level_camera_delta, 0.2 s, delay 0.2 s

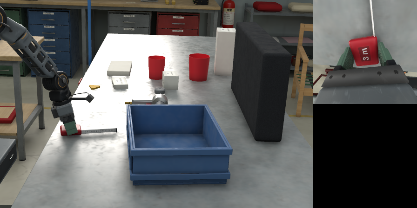R -298 683 1674, 26 96 6, 23 0 -97, 64. Camera 705, 1 33 94, 100 -3 0

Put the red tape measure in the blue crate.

R500490500500500500490
